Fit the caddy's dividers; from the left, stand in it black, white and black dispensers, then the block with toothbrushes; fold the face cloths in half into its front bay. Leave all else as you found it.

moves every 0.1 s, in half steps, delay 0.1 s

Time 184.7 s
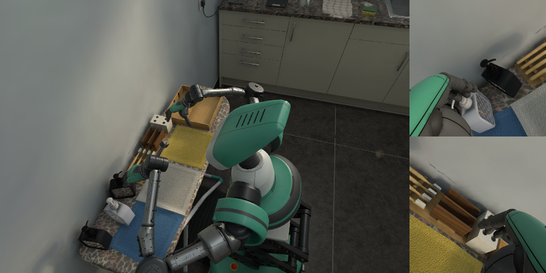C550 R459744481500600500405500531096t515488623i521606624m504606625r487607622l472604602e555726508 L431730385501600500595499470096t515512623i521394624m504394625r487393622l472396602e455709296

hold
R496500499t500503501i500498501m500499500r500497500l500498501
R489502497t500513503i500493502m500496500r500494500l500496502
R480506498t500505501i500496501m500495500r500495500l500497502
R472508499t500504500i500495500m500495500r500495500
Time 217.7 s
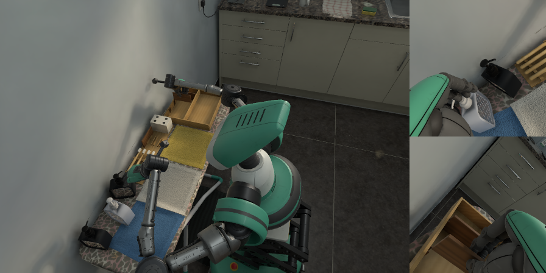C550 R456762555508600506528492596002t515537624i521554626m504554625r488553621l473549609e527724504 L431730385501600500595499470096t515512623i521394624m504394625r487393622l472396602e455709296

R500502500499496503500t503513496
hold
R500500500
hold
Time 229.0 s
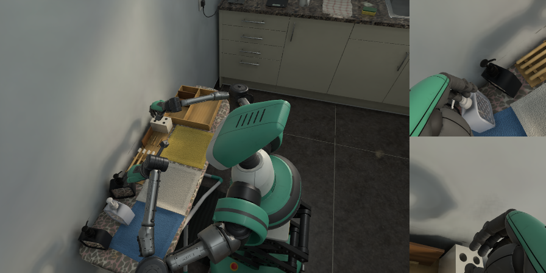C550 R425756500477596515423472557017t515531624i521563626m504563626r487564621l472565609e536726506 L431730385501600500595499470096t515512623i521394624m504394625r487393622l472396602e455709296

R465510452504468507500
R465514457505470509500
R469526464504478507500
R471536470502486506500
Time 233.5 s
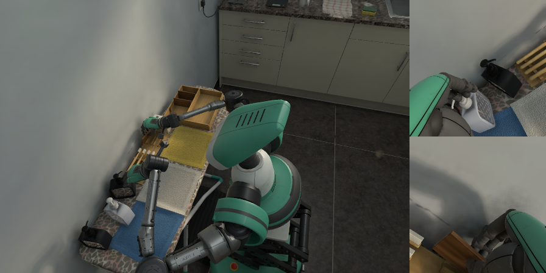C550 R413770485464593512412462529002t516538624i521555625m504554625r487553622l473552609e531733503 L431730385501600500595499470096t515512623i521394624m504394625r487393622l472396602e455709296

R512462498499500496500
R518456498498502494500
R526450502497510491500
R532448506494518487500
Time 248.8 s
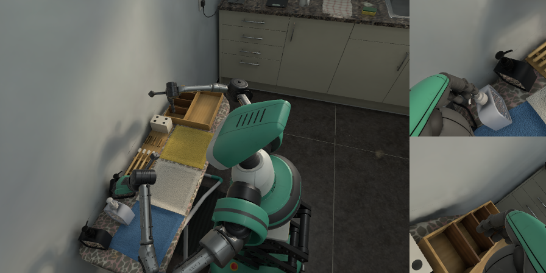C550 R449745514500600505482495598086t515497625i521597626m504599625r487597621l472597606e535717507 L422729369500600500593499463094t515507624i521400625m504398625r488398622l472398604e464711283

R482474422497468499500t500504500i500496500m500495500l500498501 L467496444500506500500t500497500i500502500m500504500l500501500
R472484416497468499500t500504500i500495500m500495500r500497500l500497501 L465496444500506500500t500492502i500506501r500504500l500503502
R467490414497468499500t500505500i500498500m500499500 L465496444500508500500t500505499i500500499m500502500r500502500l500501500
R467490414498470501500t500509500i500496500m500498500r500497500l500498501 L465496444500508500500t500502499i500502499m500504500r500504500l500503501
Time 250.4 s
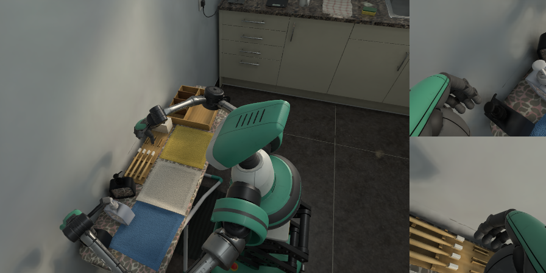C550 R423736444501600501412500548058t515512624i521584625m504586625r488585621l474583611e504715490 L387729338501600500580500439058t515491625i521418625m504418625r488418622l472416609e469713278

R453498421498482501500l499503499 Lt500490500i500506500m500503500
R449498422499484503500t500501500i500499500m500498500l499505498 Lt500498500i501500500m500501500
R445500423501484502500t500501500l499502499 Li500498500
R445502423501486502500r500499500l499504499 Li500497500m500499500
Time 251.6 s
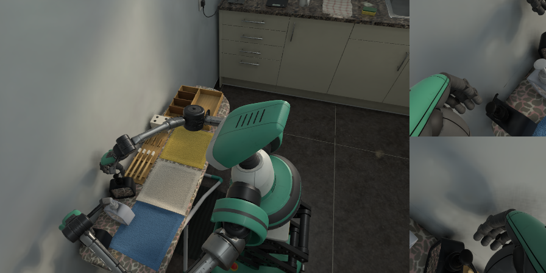C550 R395740404501600500402501522054t515513624i521582625m504582625r488582621l472585609e482710454 L387729338500600500579500439054t515487625i521419625m504419625r488418622l472416609e468713278

R500500500501500502500
R502500499
hold
hold
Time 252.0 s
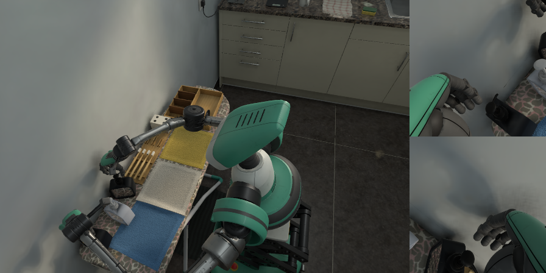C550 R395740404500600500402500522054t515513624i521582625m504582625r488582621l473584609e482711453 L387729338500600500579500439054t515487625i521419625m504419625r488418622l472416609e468713278

R499506503
R498512501t500501500r500499500l500499500
R498522501t500505500i500497500m500499500
R498526501t500501500i500498500m500498500r500499500
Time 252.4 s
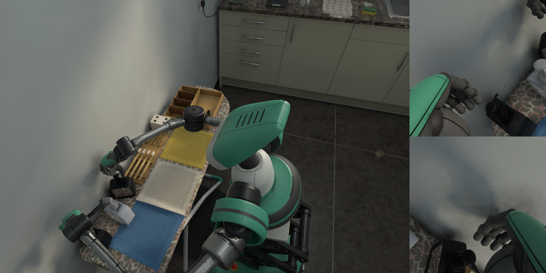C550 R394743404500600500402500522053t515514624i521581625m504581625r488581621l473583609e482712453 L387729338500600500579500439054t515487625i521419625m504419625r488418622l472416609e468713278

R498532501t500504500i500498500
R498534501t500499500r500499500l500499500
R500536500
R500534500t499500500r500499500
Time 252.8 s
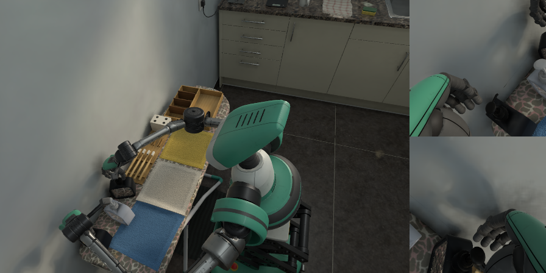C550 R394749404500600500402500522049t515515624i521579625m504580625r488580621l473582609e482714454 L387729338500600500579500439054t515487625i521419625m504419625r488418622l472416609e468713278

R502534499t500499500m500499500r500499500
R500532500t500501500r500499500l500499500
R500524500i500499500
R501518502
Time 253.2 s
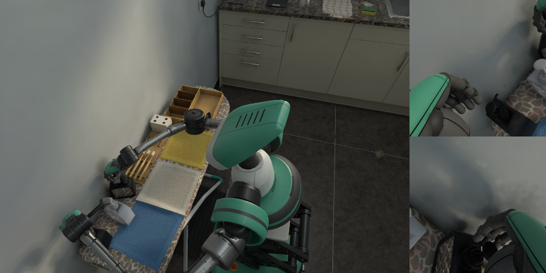C550 R394756404500600500402500522049t515515624i521579625m504579625r488579621l473581609e482718454 L387729339500600500579500439054t515488625i521419625m504419625r488418622l472416609e468713278

hold
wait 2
Rt500502500i500497500m500497500r500497500l500496500
Rt500505500i500495500m500495500r500495500l500494500
Ri500495500m500495500l500494500
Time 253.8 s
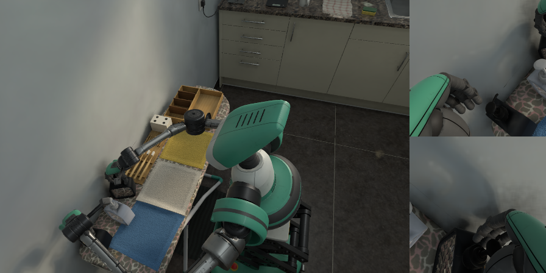C550 R394758404500600500402500522047t515516624i521578625m504578625r488579621l473580609e482719455 L387729338500600500579500439054t515487625i521419625m504419625r488418622l472416609e468713278

Rt500504500i500495500m499495500r500495500l500494500
Rt500504500i500495500m499495500r500495500l500494500
Rt500504500i500495500m500495500r500495500l500494500
Rt500504500i500495500m500495500r500495500l500495500
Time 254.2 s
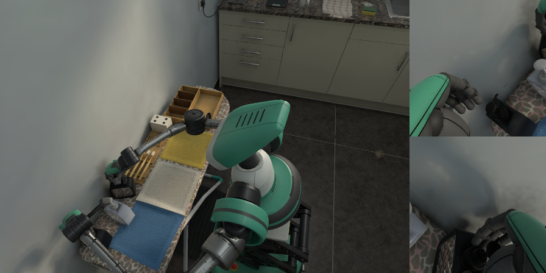C550 R394758404500600500402500522036t515521624i521571625m504572625r488572621l472572609e482719455 L387729339500600500579500439054t515487625i521419625m504419625r488418622l472416609e468713278

Rt500504500i500495500m500501500r500495500l500495500
Rt500501500i500499500m500499500r500495500
Rt501511498i500495499m500497499r500496500
Rt502519495i500491497m501493498
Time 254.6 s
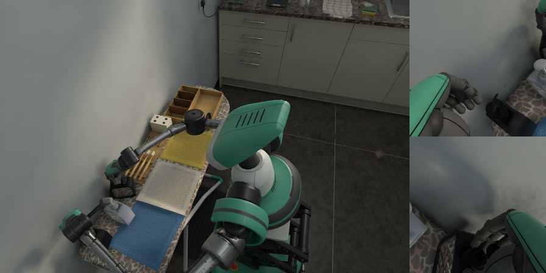C550 R394758404500600500402500522031t515523625i521568626m504570626r488566621l472566609e482719455 L387729339500600500579500439054t515487625i521419625m504419625r488418622l472416609e468713278

Rt502520494i500490497
Rt501519495i499488497m500491498r500498500l500498500
Rt501518495i499488497
hold
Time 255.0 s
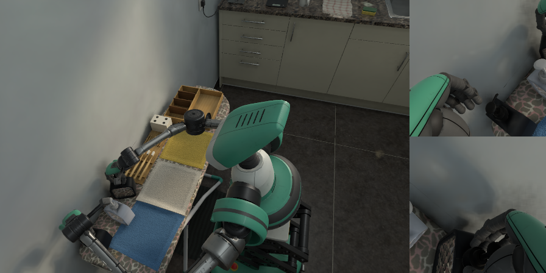C550 R394758404500600500402500522027t516527624i521567625m504570626r488563621l472564609e482719455 L387729338500600500579500439054t515487625i521419625m504419625r488418622l472416609e468713278

Rm501491497
R500500500
R500498500
R502492499
R503484501
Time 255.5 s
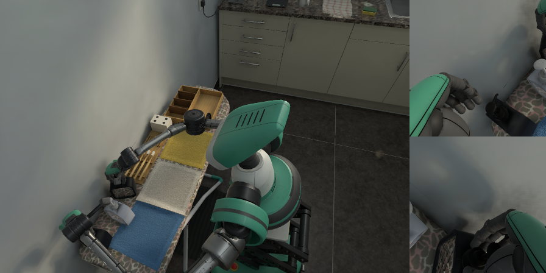C550 R394758404500600500402500522027t516526624i521567625m504569626r488562621l472563609e482719455 L387729338500600500579500439054t515487625i521419625m504419625r488418622l472416609e468713278

R504478501
R504476501e500498500
R502476499t501520494
R502480499t501523493i499487496m501490497
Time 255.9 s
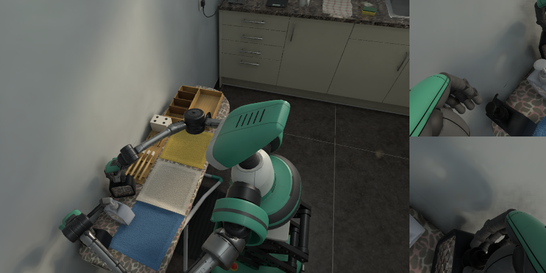C550 R394754404500600500402500522027t516526624i521567625m504569626r488562621l472563609e482718455 L387729339500600500579500439054t515487625i521419625m504419625r488418622l472416609e468713278

R503486501t502525491i499485495m501490496
Rt502527491m501489496
hold
Rt502526491
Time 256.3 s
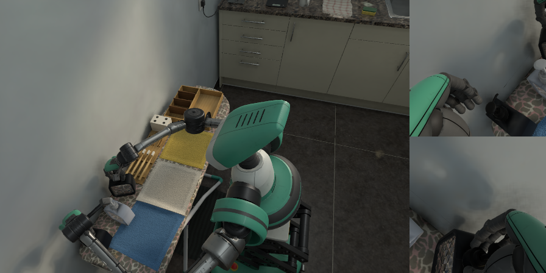C550 R395752404500600500402500522026t515527624i521567625m504569626r488562621l472563609e482717455 L387729339500600500579500439054t515487625i521419625m504419625r488418622l472416609e468713278

hold
hold
hold
R504486501
R512472504500502500500
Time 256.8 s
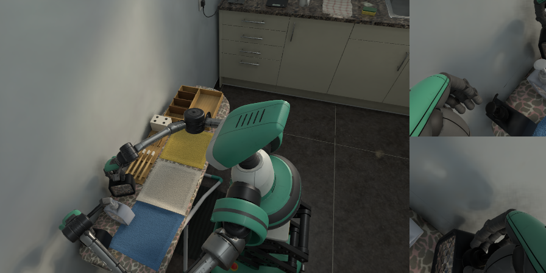C550 R395751404500600500402500522026t515527624i521566625m504569626r488562621l472563609e482716455 L387730339500600500579500439054t515488625i521419625m504419625r488418622l472416609e468713278

R518456509500504500500
R522450516500506500500
R528450527500506500500
R533458537500506500500
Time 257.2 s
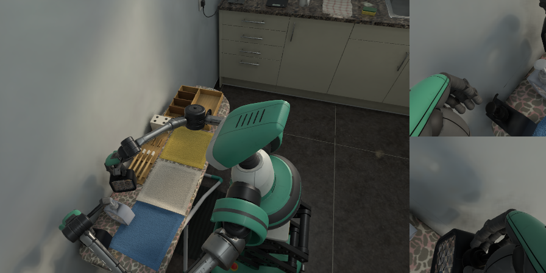C550 R398743407500600500403500525026t515527624i521566625m504569626r488562621l472563609e483713457 L387729338500600500579500439054t515488625i521419625m504419625r488418622l472416609e468713278

R539470548500508500500
R540480556500508500500
R542486562499508498500
R542488564499508498500
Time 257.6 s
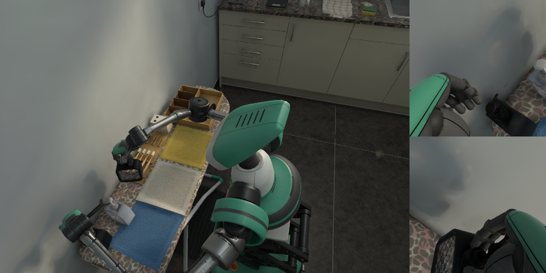C550 R407737419499600500405499531026t515527624i521566625m504569626r488562621l472563609e489712471 L387729339500600500579500439054t515488625i521419625m504419625r488418622l472416609e468713278

R542488564501508497500
R542486562502510499500e533508548
R540488563500510500500
R538490565499508498500
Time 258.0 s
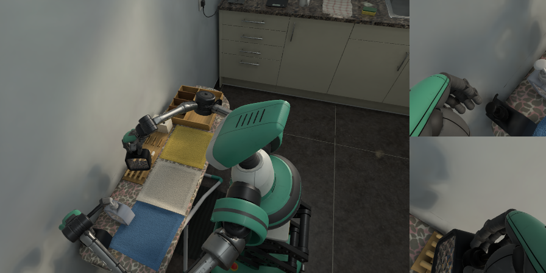C550 R415735430499600500407499536026t515527624i521566625m504569626r488562621l472563609e494712479 L387729339500600500579500439054t515487625i521419625m504419625r488418622l472416609e468713278

R533494569499508498500
R529496568499508498500
R525498570502506499500
R524498572502506499500
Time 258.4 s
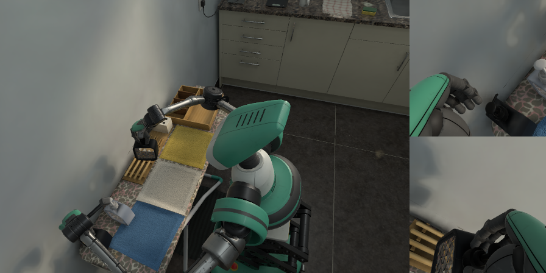C550 R422734446499600500409499542026t515527624i521566625m504569626r488562621l472563609e504714491 L387729339500600500579500439054t515488625i521419625m504419625r488418622l472416609e469713278

R524498572500508500500
R524500572499508498500
R524500572499506498500
R523498570500506500500
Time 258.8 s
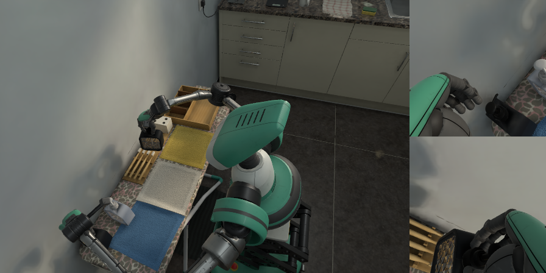C550 R427734461500600500411500546026t515527624i521566625m504569626r488562621l472563609e514714498 L387729339500600500579500439054t515488625i521419625m504419625r488418622l472416609e469713278

R523498570500508500500
R524498572500508500500
R524498572502508499500
R526498572502508499500
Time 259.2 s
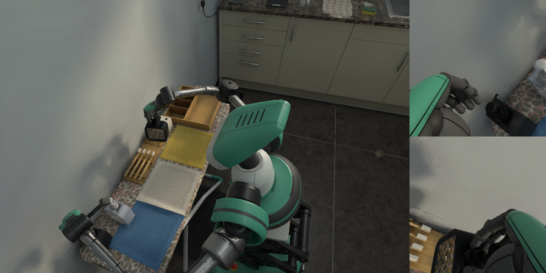C550 R432734476500600500414500551026t515527624i521566625m504569626r488562621l472563609e524715503 L387729339500600500579500439054t515488625i521419625m504419625r488418622l472416609e469713278

R526498572500506500500
R524498572500506500500
R523498570500508500500
R523500570500508500500
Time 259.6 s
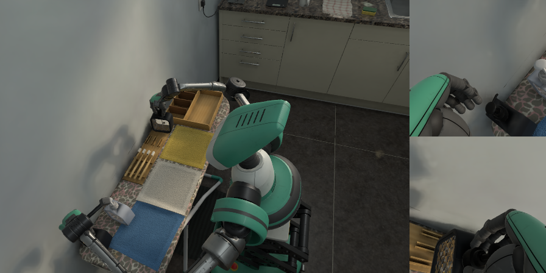C550 R437734489500600500416500555026t515527624i521566625m504569626r488562621l472563609e531715506 L387729339500600500579500439054t515488625i521419625m504419625r488418622l472416609e469713278

R524500572500508500500
R524498572500506500500
R523498570500506500500
R523500570500508500500
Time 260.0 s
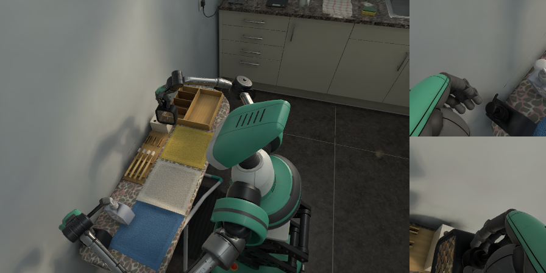C550 R442734504500600500419500559026t515527624i521566625m504569626r488562621l472563609e539715508 L387729339500600500579500439054t515488625i521419625m504419625r488418622l472416609e469713278

R523504570500508500500m500488495
R521508571
R518514566502504499500
R515518558
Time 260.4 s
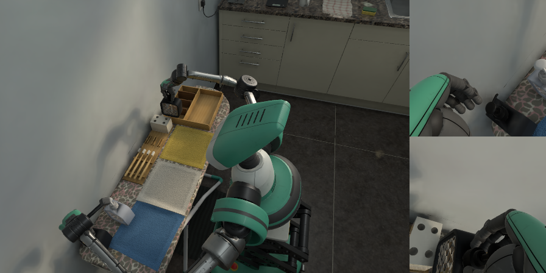C550 R447736521500600500422500563026t515527624i521566625m503569625r488562621l472563609e546715509 L387729339500600500579500439054t515488625i521419625m504419625r488418622l472416609e469713278

R511518547
R509512535
R506506517
hold
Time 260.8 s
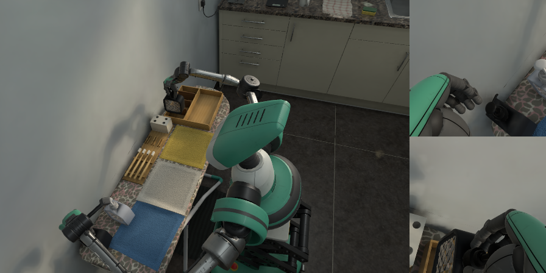C550 R449739528500600500422500563026t515527624i521566625m503569625r488562621l472563609e549716509 L387729339500600500579500439054t515488625i521419625m504419625r488418622l472416609e469713278

R500498500
hold
R500498500
R500504500
R498510501
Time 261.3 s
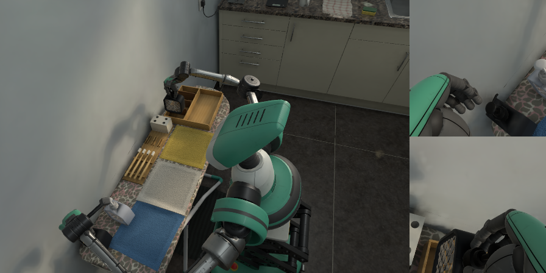C550 R449739529500600501422500563026t515527624i521566625m503569625r488562621l472563609e549716509 L387729339500600500579500439054t515488625i521419625m504419625r488418622l472416609e469713278

R498516501
R498520501
R498524501
R500526500
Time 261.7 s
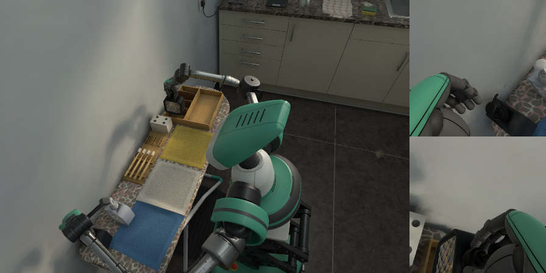C550 R448742529500600500422500563026t515527624i521566625m503569625r488562621l472563609e549716509 L387729339500600500579500439054t515488625i521419625m504419625r488418622l472416609e469713278

R500526500
R500526500
R499526498t501526491
R502528499
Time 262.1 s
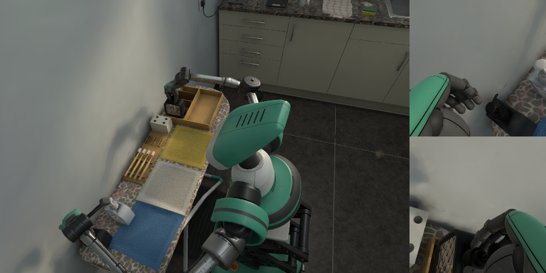C550 R448748529500600501422500563026t515527624i521566625m503569625r488562621l472563609e551718509 L387729339500600500579500439054t515488625i521419625m504419625r488418622l472416609e469713278

R502526499
R500522500498502501500
R500518500
R500512500
